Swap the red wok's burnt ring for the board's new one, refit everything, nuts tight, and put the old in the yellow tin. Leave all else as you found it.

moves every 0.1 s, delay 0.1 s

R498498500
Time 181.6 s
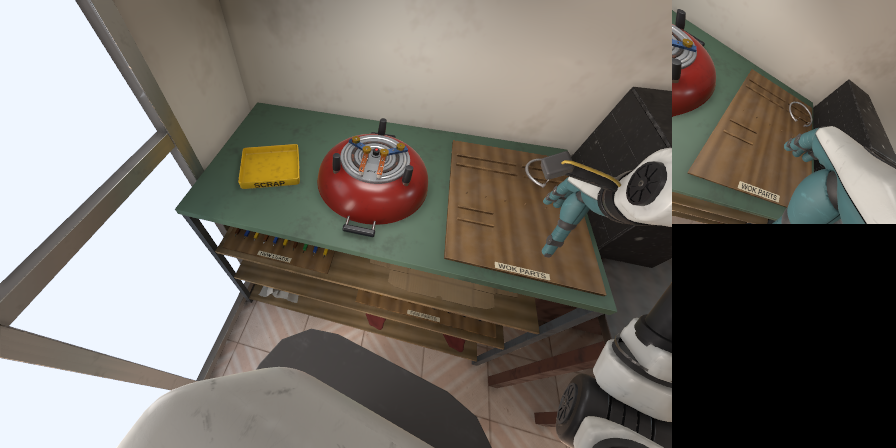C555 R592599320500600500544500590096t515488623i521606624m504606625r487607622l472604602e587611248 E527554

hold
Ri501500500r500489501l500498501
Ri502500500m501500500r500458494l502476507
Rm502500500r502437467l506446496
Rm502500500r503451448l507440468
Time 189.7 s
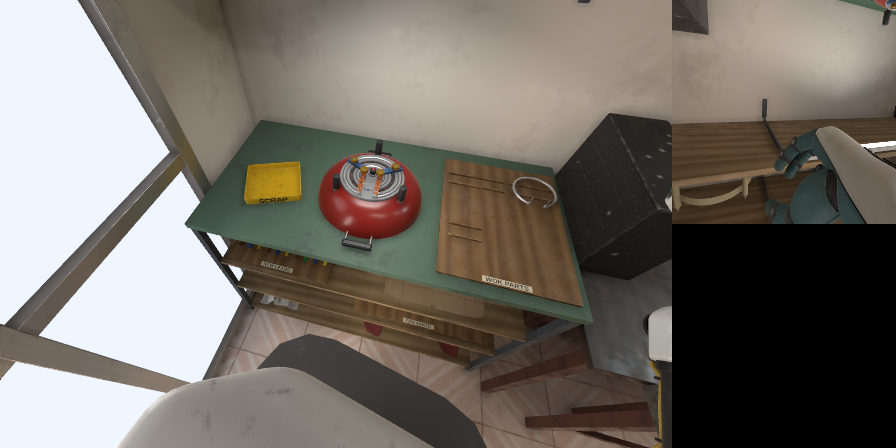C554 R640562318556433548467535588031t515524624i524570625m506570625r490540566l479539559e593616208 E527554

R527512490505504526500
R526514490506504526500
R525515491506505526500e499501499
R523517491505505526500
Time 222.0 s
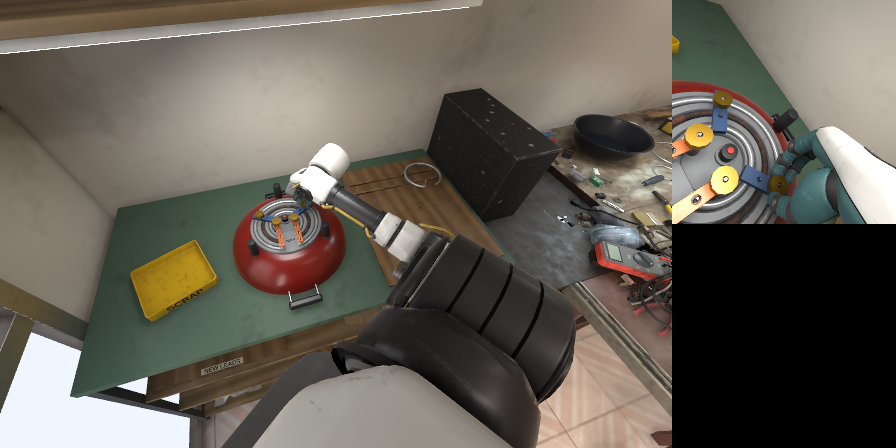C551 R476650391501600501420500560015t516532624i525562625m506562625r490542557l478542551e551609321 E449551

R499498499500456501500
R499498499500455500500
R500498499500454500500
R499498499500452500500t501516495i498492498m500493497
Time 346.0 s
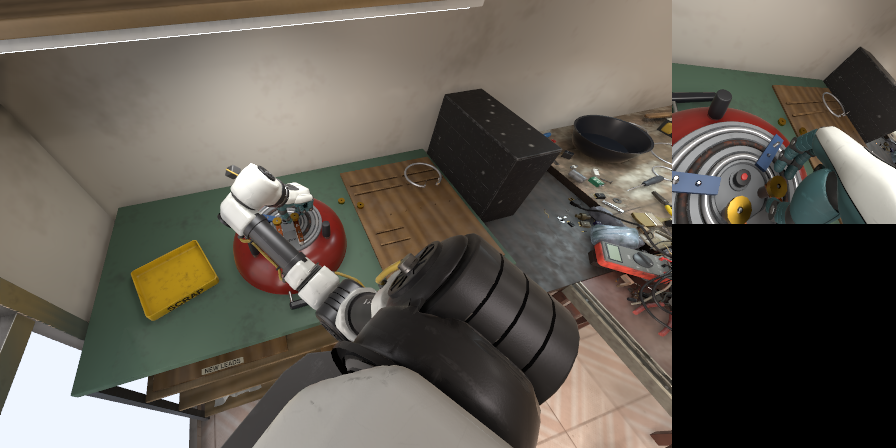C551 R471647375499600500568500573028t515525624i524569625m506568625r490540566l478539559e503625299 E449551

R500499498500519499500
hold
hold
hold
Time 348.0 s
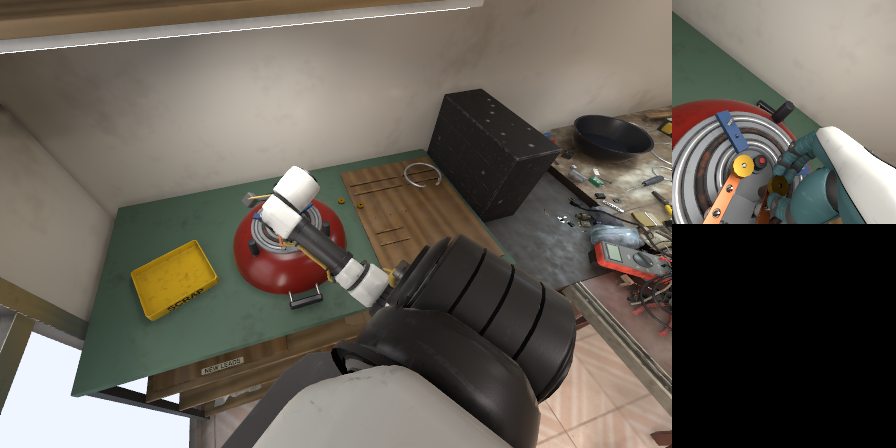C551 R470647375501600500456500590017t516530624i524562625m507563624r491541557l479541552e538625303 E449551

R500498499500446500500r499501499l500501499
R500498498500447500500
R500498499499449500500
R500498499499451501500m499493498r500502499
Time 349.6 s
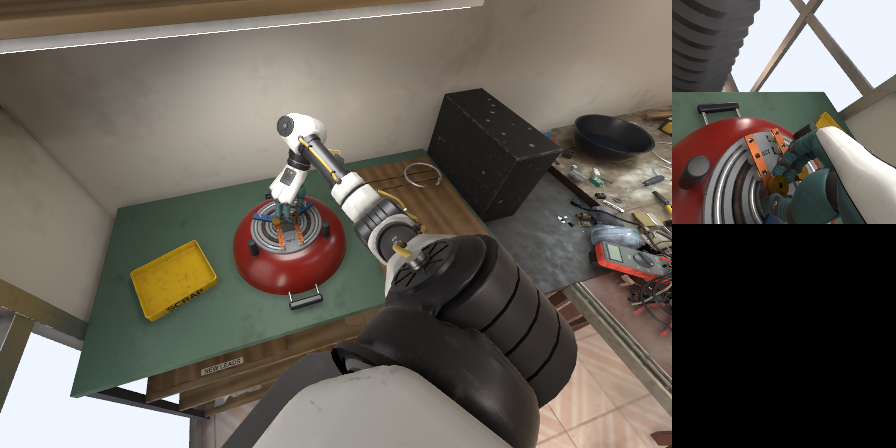C551 R470646375500600500442500419016t514531624i524562625m506563625r490543556l478542551e523605330 E449551

R500490499501502500500
R500483499501504500500
R504482501500510500500t503515496m500492497
R509486505500516500500
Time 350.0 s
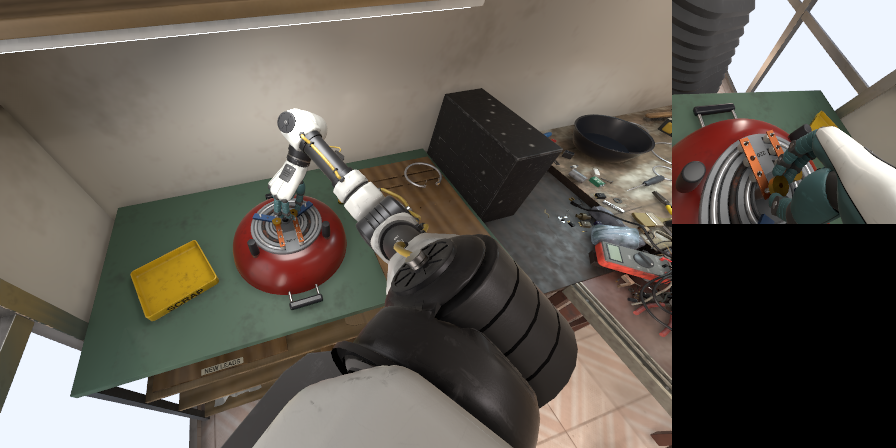C551 R471642375500600500437500423016t514531624i524562625m506563625r490543556l478542551e527604331 E449551

R513492509500519500500
R516496512500521500500
R518498513500521500500
R518498513500521500500
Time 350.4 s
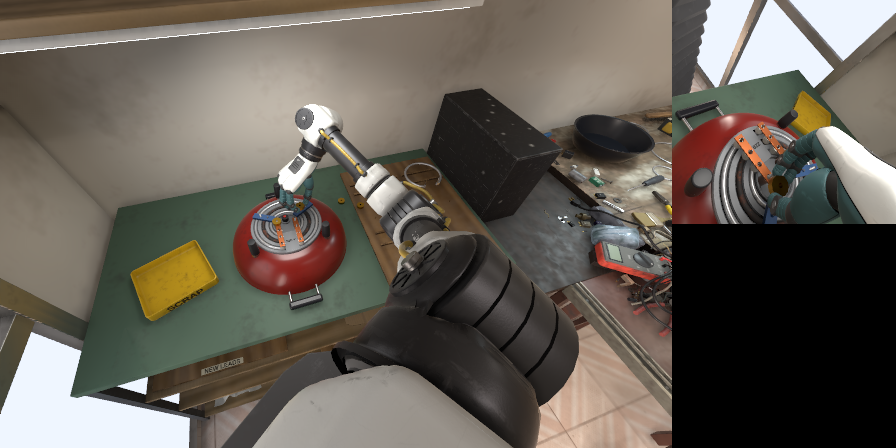C551 R477640380500600500418500443016t515531624i524562625m506563625r490543556l478542551e539601332 E449551

R518498513500521500500
R517498513501521500500
R517498513501520501500
R517498513500520501500
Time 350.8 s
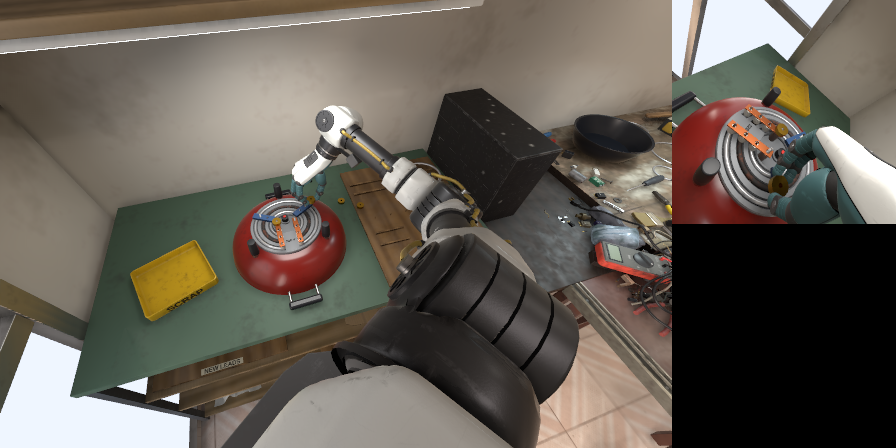C551 R483640386500600500405500470016t515531624i524562625m506563625r490543556l478542551e552595332 E449551

R518498513500521500500
R517498513500521500500
R517499513501521500500
R516501513500521500500t501515495i499493498
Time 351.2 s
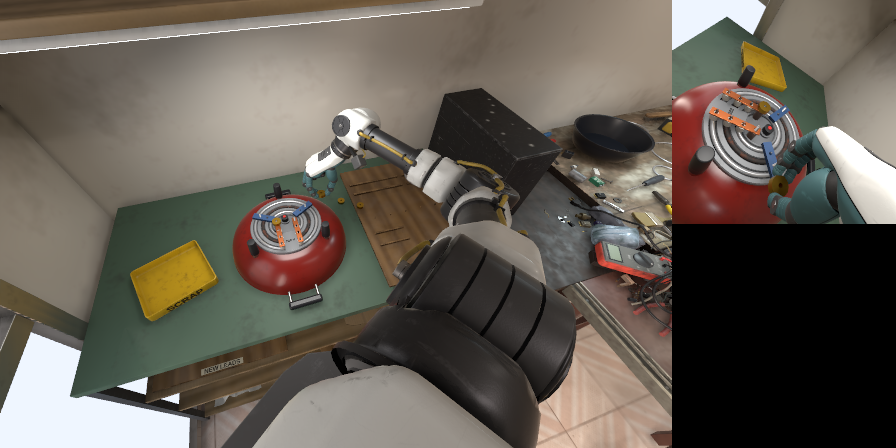C551 R491640392500600500400500499016t515531624i524562625m506563625r490543556l478542551e563586332 E449551

R515502512500521500500
R515504512500520500500
R514506512501520500500
R513508511501521500500
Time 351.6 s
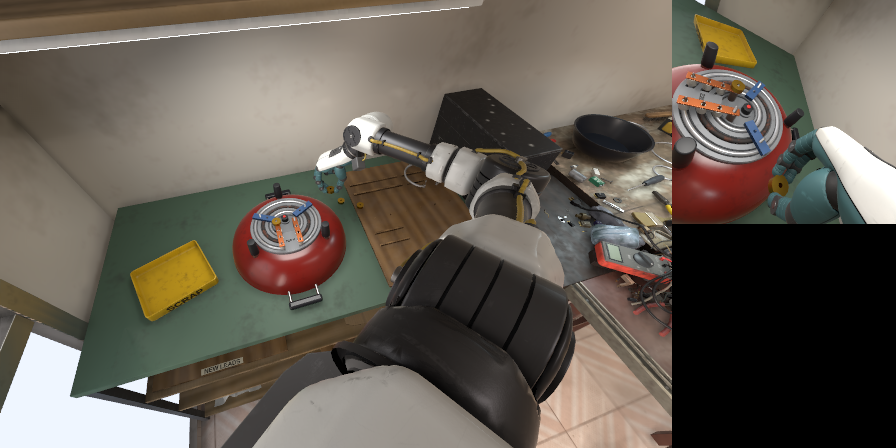C551 R497642398500600500404500527016t515531624i524562625m506563625r490543556l478542551e569579331 E449551

R512510510500521500500
R511511510500521500500
R510514510500521500500
R509515509501521499500
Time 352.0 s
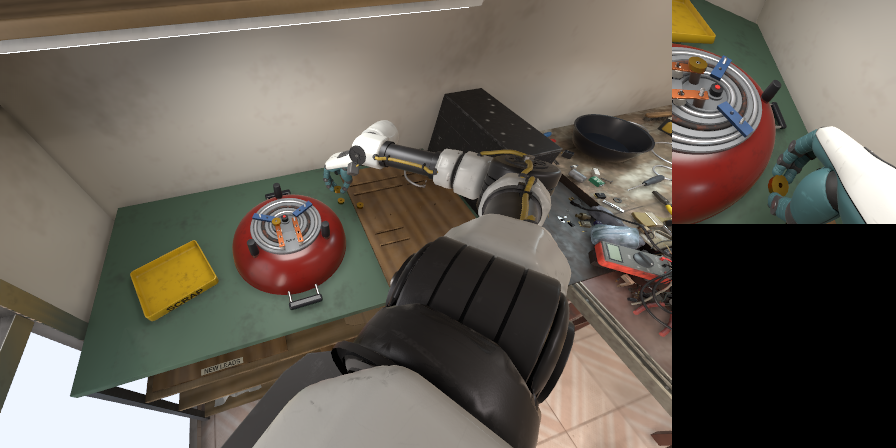C551 R501647402500600500416500554016t515531624i524562625m506563625r490543556l478542551e571580329 E449551

R509516509500521499500
R509516509500521500500
R509516509501521500500
R509516509501521500500
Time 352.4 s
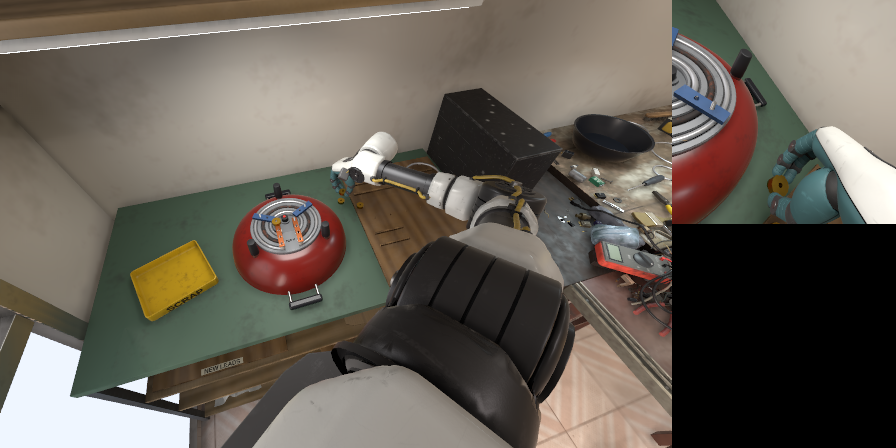C551 R506655407500600500436500577016t515531624i524562625m506563625r490543556l478542551e569591325 E449551

R510515508500520500500
R511514508500520500500
R512513507501521499500t500515496m500492496
R513512506501521499500
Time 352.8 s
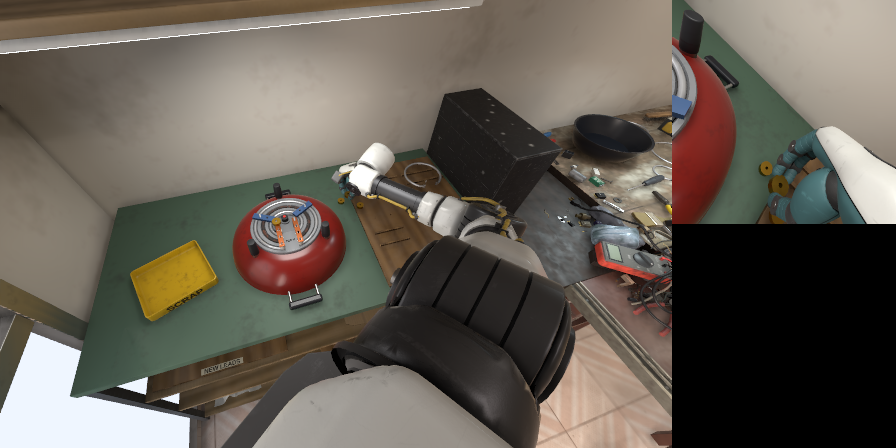C551 R510661410500600500460500592016t515531624i524562625m506563625r490543556l478542551e564600321 E449551

R515510505500521500500
R517508505500521500500t500513496i499495498m499494497
R518508503500521499500t500510497i500496499m499495498
R519506502500520499500t501510497
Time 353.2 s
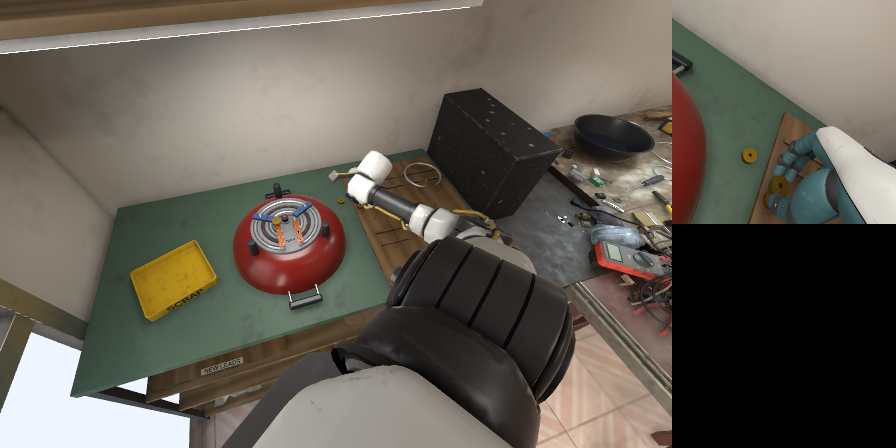C551 R517666413500600500489500599017t514530624i524562625m506563624r490543556l478542551e561605319 E449551

R520505501500520500500
R521504502501521500500
R521505501501521500500
R521505501500521499500
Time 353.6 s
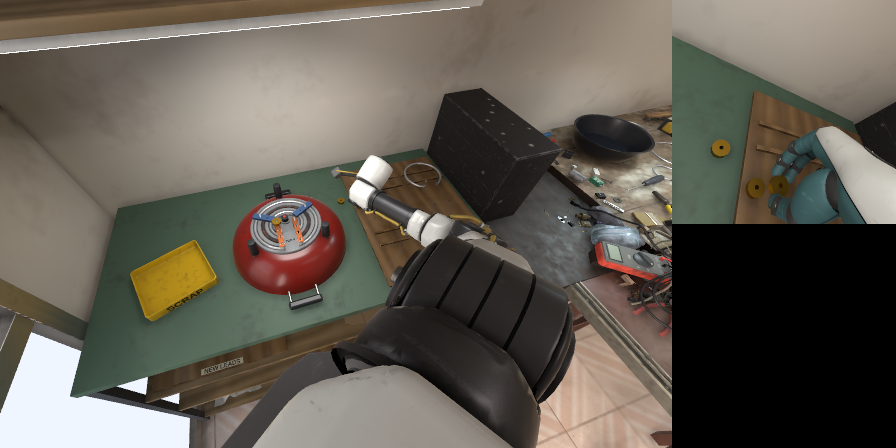C551 R525668414500600500518500598017t514530624i524562625m505563625r490543556l478542551e559607318 E449551

R520509500500520499500
R516514500500519500500
R510517500500515500500
R504515500500509500500
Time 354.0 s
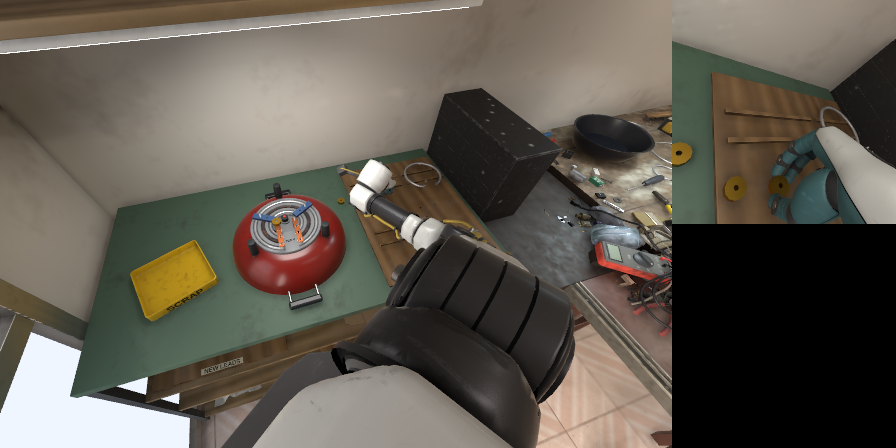C551 R532674414500600500543500590017t514530624i524562625m505563625r490543556l478542551e554610318 E449551

R500508499500504499500
R500502499
hold
hold
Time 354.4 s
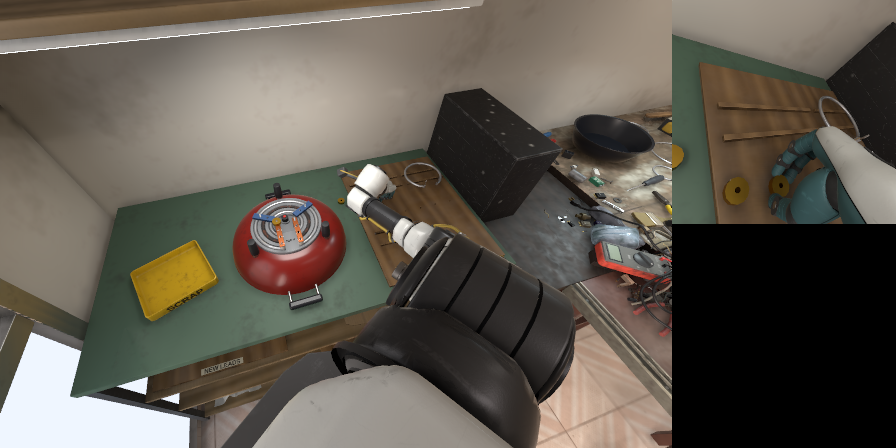C551 R533677415501600500546500589017t514530624i524561625m505563625r490543556l478542551e551612318 E449551

hold
Rt501505499i499498499m500497499
Rt500499500i500499500m500499500
Rt500498500i500502500m500502500
Rt500496500i500504500m500504500
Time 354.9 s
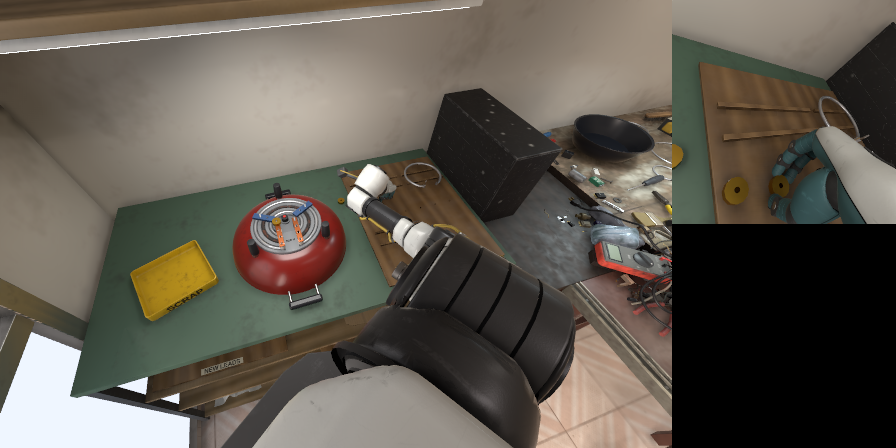C551 R533677415501600500546500589019t514529624i524562625m505563625r490543556l478542551e551612318 E449551

Rt500495500i500508500m500507500r500499502l500499501
Rr500496504l500499504
Rt501497500m501503500r500499505l500499503
Rt501499500i499501500r500499503l501499505
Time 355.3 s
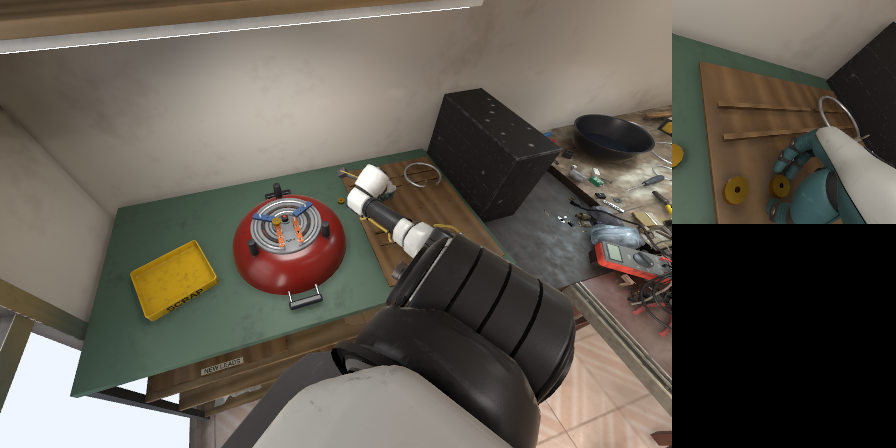C551 R533677415501600500546500589031t514524624i524569625m505570625r490541559l478541554e551612318 E449551

Rr500501504l500500503
Rl500500503
R499498499r500500503
hold
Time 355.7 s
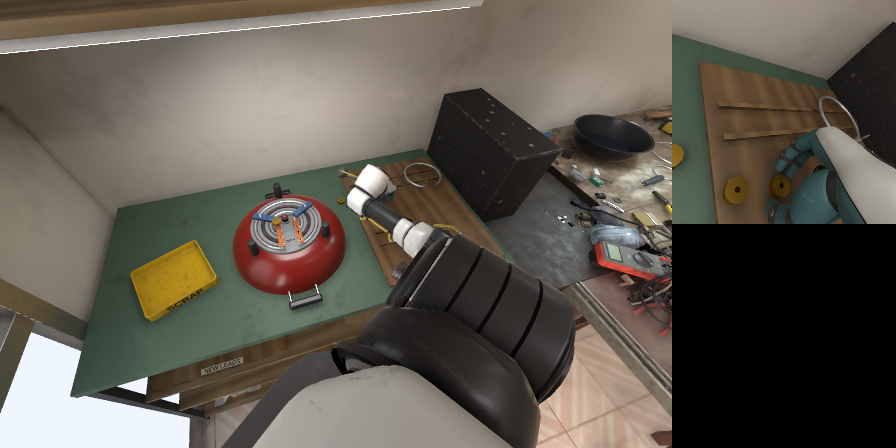C551 R533677415501600500546500589032t515523624i523570625m506570625r490541564l478540558e551612318 E449551

Rr500500502l501500501
Rr500499501
Rr500499501l500499501
R499493498l500499501
R497485497
R490477494
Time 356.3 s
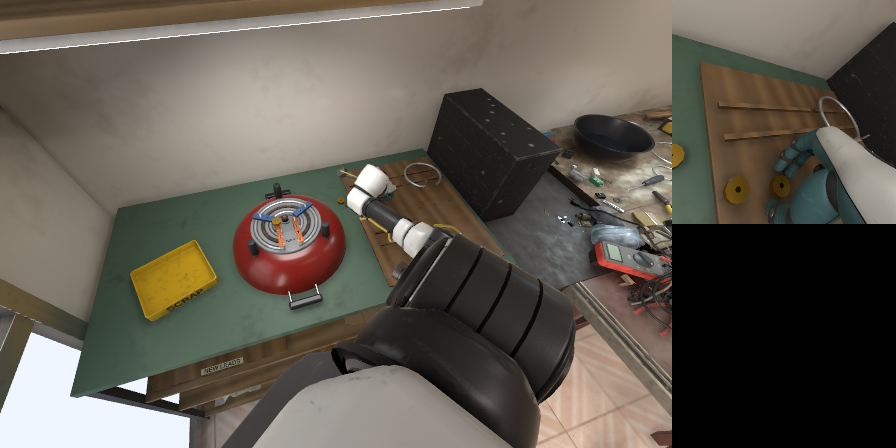C551 R532676414501600500546500589032t515523624i523570625m506570625r490540566l478539560e552611318 E449551

R480471488
R471466483500501500500
R466464480
R464464479
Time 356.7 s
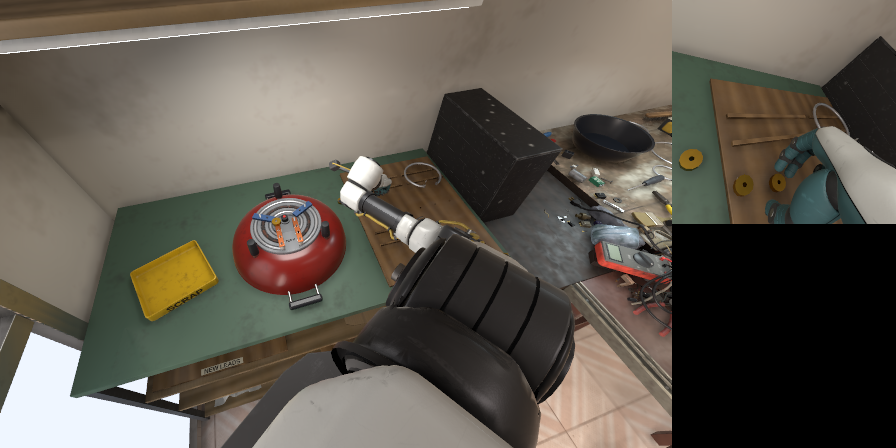C551 R524664409501600500547500588032t515523624i523570625m506570625r490540566l478539560e555610317 E449551

R463463479500501500500
R463463478
R462463478499502500500
R461467477499502500500
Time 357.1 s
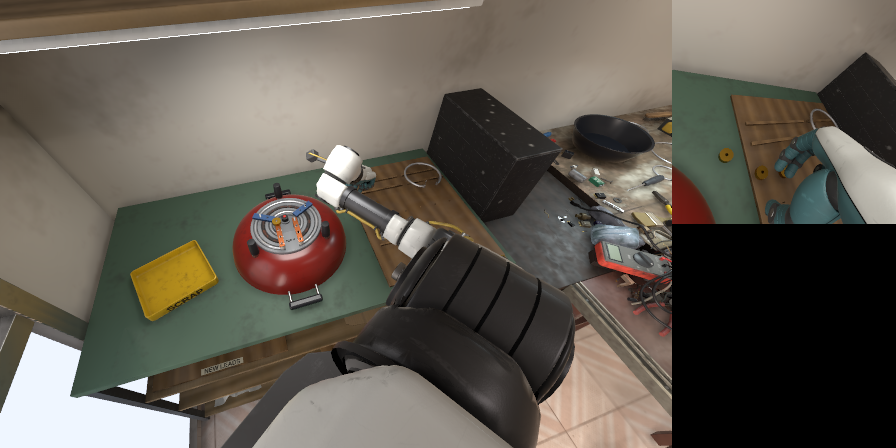C551 R510650401501600501548499588032t515523624i523570625m506570625r490540566l478539560e549613317 E449551

R457472476499503500500
R455481474500503500500
R453489473500504500500
R452495472500505500500
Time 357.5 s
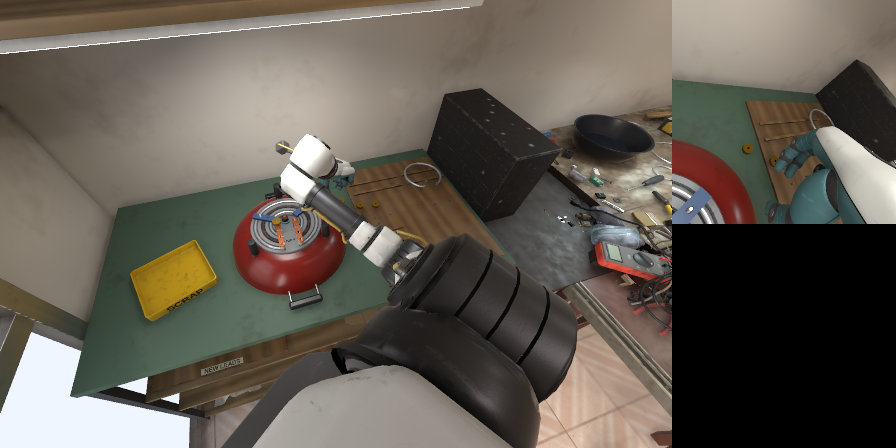C551 R493640391500600500552500586032t515523624i523570625m506570625r490540566l478539560e527621312 E449551

R452497472499505500500
R453498473500505500500
R454498473500505500500
R456498474500505500500
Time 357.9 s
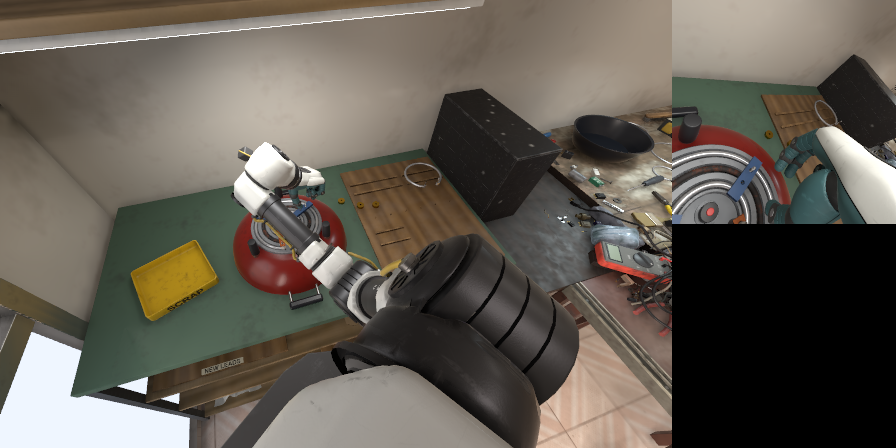C551 R474639380500600500558500582032t515523624i523570625m506570625r490540566l478539560e504624302 E449551

R462498477500504500500
R471502482500504500500
R484507489500503500500
R493508495500502501500
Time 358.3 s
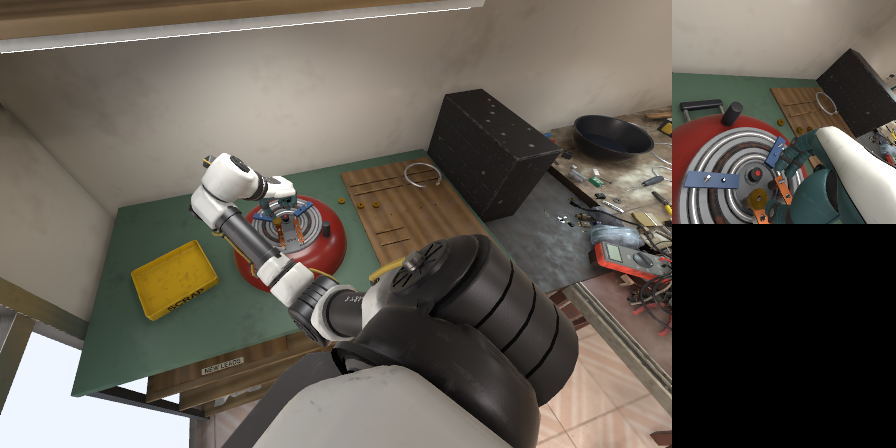C551 R460640372501600500563500578032t515523624i523570625m506570625r490540566l478539560e492622296 E449551

hold
hold
hold
R500498498
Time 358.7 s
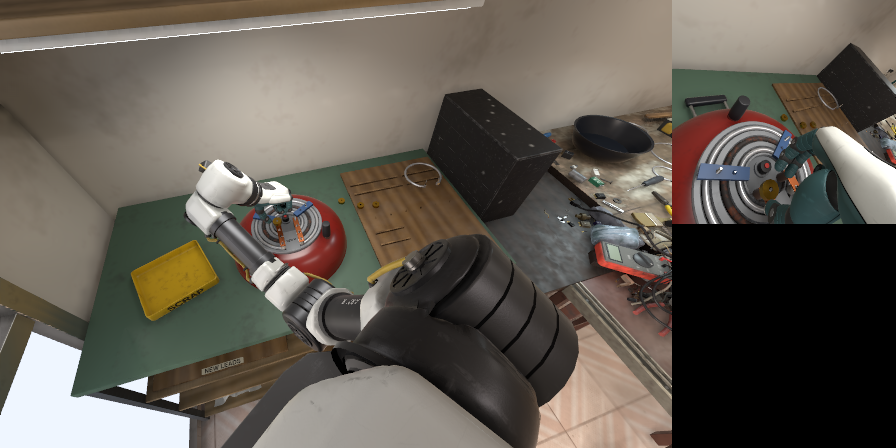C551 R459642371500600500564500577032t515523624i523570625m506570625r490540566l478539560e492622295 E449551

hold
hold
R501499498
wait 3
R501503499500508499500
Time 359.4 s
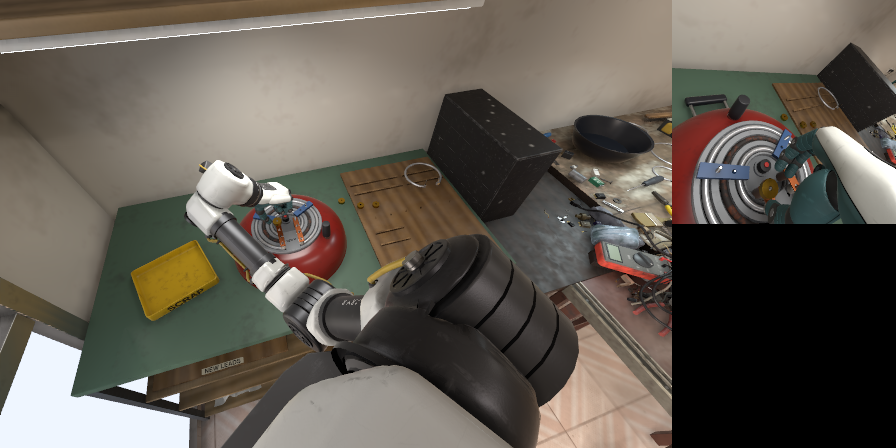C551 R459642371500600500563500577032t515523624i523570625m506570625r490540566l478539560e492622295 E449551

R501508500500515499500
R500511500501518500500
R500512499501517500500
R500507498500511500500
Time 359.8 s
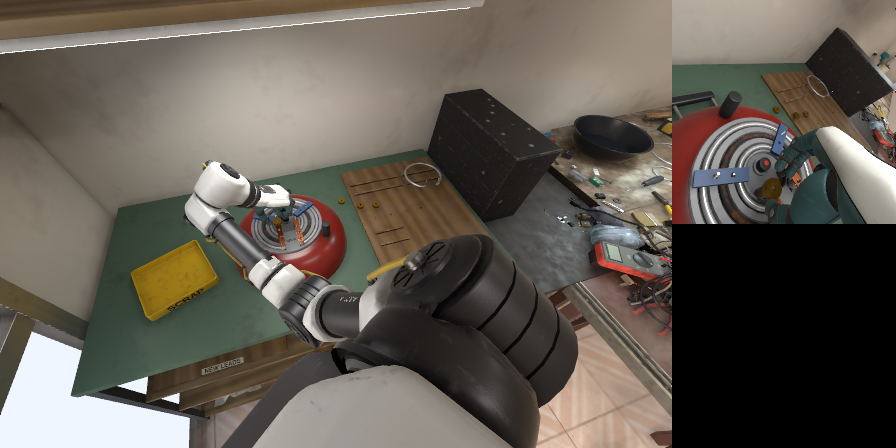C551 R459646371501600500577500564032t515523624i523570625m506570625r490540566l478539560e489620297 E449551

hold
hold
Rt500506500i500495500m500495500
R500499499500499500500t500502500i500498500m500499500
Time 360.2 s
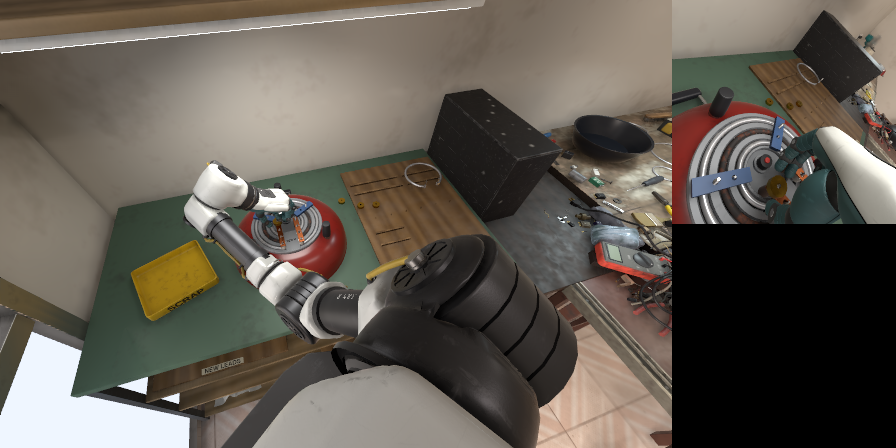C551 R459648371501600500581500558031t515523624i523570625m506570625r490540566l478539560e489620298 E449551

Rt501511498i500496499m500496499r500500499l501500498
R500499499500499500500t500504500i500496500m500496500r500500501l501500500
R500498499500498500500t500500501i500497501
R501498499501497500500t500497501i500498501m500497501r500500501l500500501
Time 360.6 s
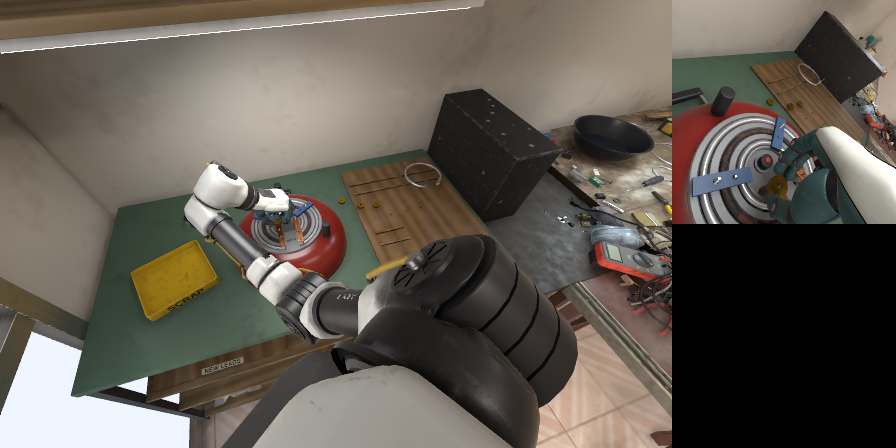C551 R459648371501600500580500559021t515529624i524565625m506565625r490540566l479539559e489620298 E449551

R501498499501492500500t500497500i500495500m500496501
R500498498500485500500t500502499i500497499m500498500
R500498498500470500500t501515496i499494498m500496498r500501498l500500499
R500498498500455500500t502525492i498490496m499491495r500500497l500500497
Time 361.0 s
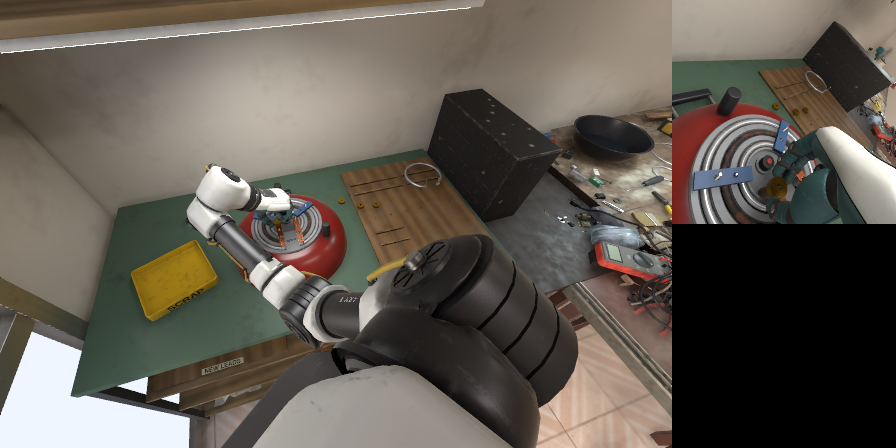C551 R459648371501600500570500571019t515528624i524562625m506562625r490540566l479539560e493623294 E449551

R500498498500447500500t503530489i498486495m499487494r500500497l501500497
R501498499500446500500t502528489r500500497
R501498499500446500500i498485494r500500497l501501497
R500498499501445501500r500500497
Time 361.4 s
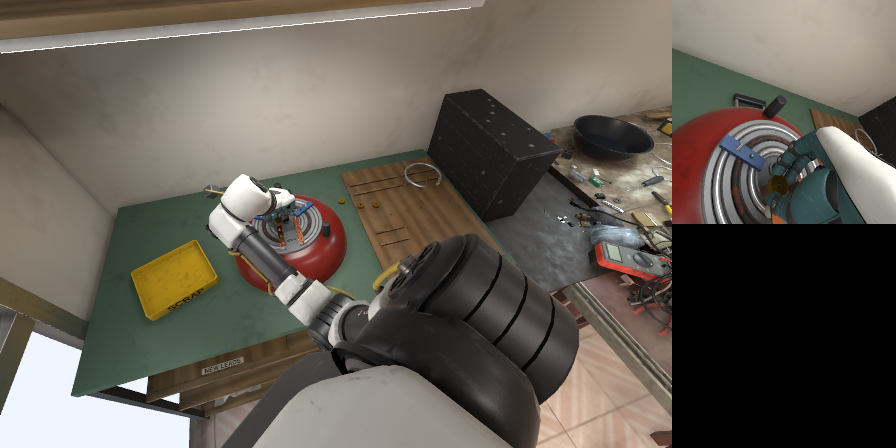C551 R459648372501600500505500600015t516532624i524561625m505561625r490540562l479539557e510629292 E449551

R500498499500445501500r500500497l500500498
R500498499500445500500i496486495r500500497l500500498
R500498499500445500500
R500498499500445500500
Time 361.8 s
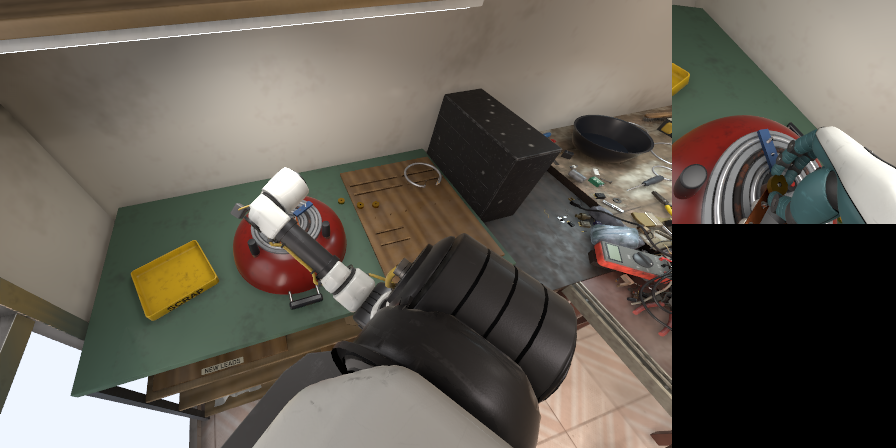C551 R459648371501600501435500576014t516532624i524562625m505561625r491540559l479540553e531626303 E449551

R500498499499445501500i497484494r499501498l500501498
R500498499499446500500
R500498499499446500500
R500498499499445500500t501526490r500502499l500501499
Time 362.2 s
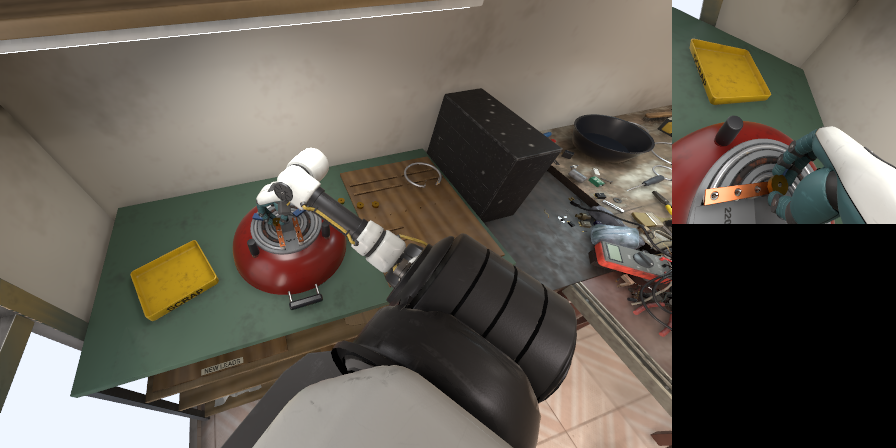C551 R459648371500600501400500509014t516532624i523562625m505561625r490541557l479541551e537616318 E449551

R500498499499445500500
R500498499499446500500
R500498498499453500500
R500498498500464500500
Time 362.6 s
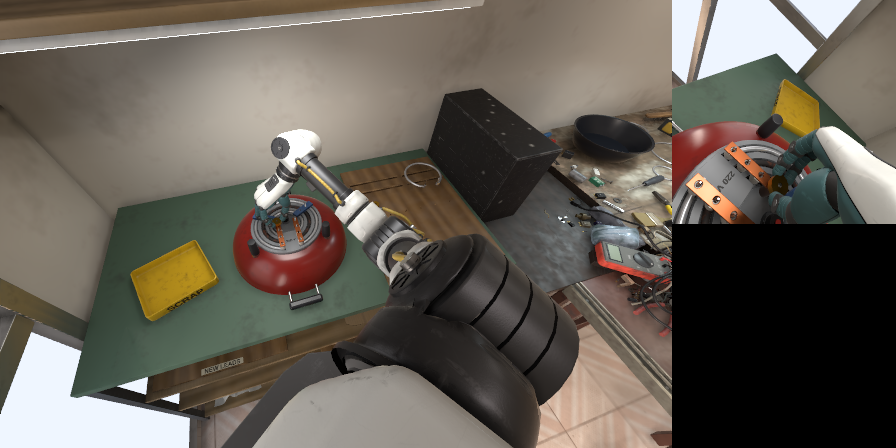C551 R459648371500600500421500439015t515532624i523562625m505561625r490542556l478542551e520610326 E449551

R500497498500479500500
hold
hold
hold
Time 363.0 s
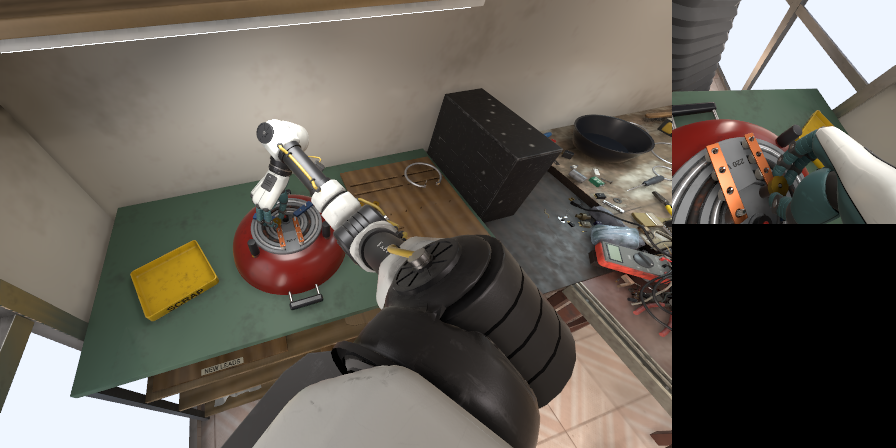C551 R459648371500600499439499420015t514531624i523561625m505561625r490542556l478542551e514608327 E449551

R500497498501504500500t501514496i499492498m500494498
R500496498501511500500t501500500i500500501m500499500
R500496499501528500500t500498500i500502500m500502500
R501496499500545500500t501497500i500504500m500504500
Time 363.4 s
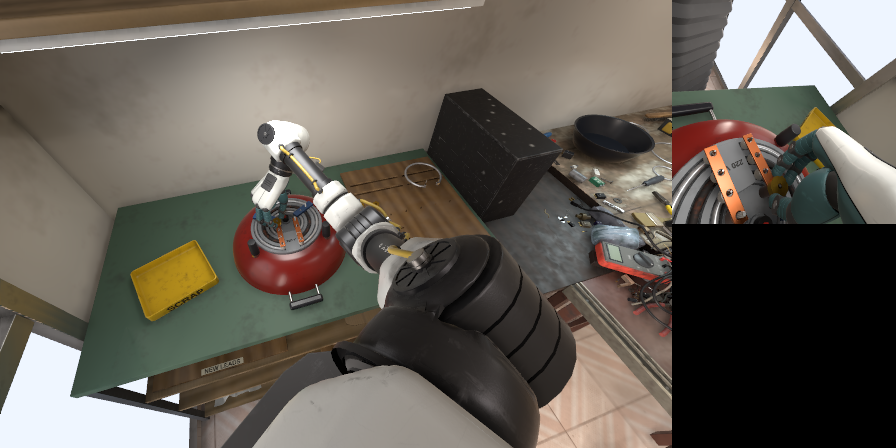C551 R459647371500600500431500427018t514529624i524562626m505562625r490542556l478542551e520610326 E449551

R501495499500554501500t501495499i499505499m500506499r500499502l500499501
R501496498500555501500t501496500i500505499m501505500r500497503l501498505
R499496498500556501500i500503500r500499506l500499504
R498497498501555501500r500499504l501498504
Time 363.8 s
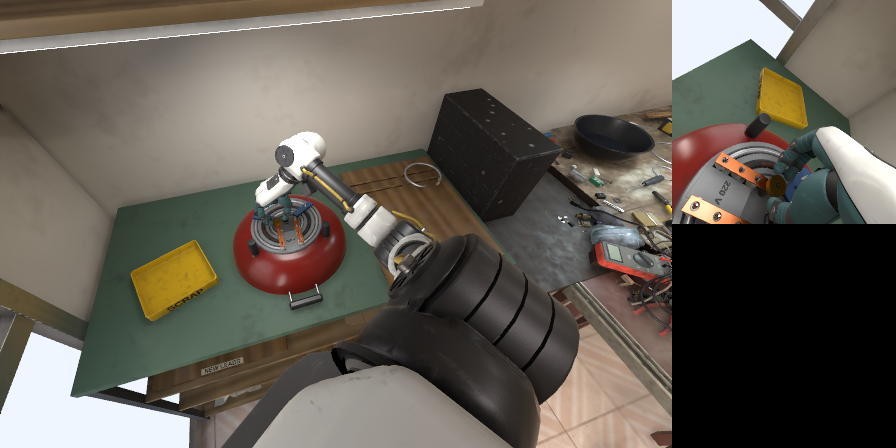C551 R459646371500600500400500493028t515525624i523568625m506568625r490540559l479540554e538615319 E449551

R498497498501554500500t500501500r500500503l500499504
R499498499500555500500r500500502l501499504
R499499500500555500500r500500502
R500500500500554499500r500500502
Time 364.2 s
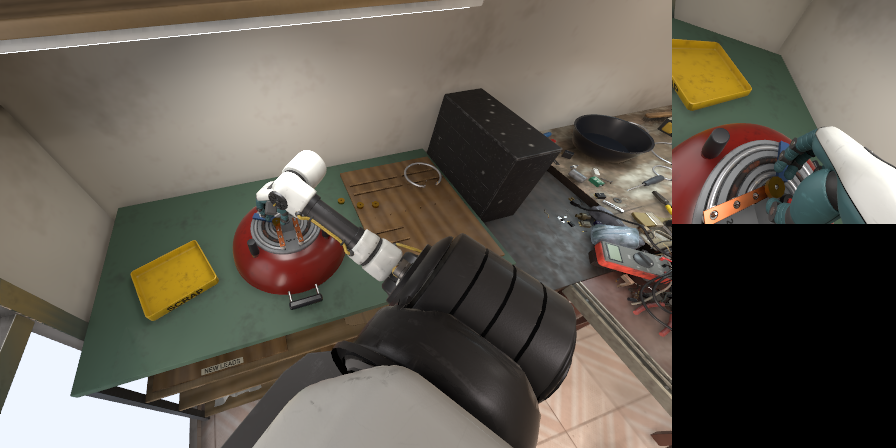C551 R458645371499600500423499563028t515525624i523569625m506568625r490540563l479539558e531626304 E449551

R500500499500554499500r500500502
R500501499500555498500r500500502
R500502498500556498500
R499501498500556498500
